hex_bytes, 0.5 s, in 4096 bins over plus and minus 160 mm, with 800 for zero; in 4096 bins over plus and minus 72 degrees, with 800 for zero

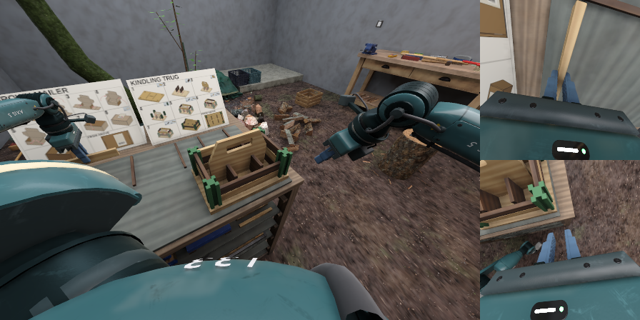R 237 304 337, -20 91 37, 88 0 48, 20. L -582 407 447, 0 100 1, 48 1 -88, 11. Base. Head 29 43. Camera 489, 0 68 73, 100 0 0

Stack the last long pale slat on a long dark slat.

800800800800800800D1A9118BE4907FB7FC800FFB800800800800800
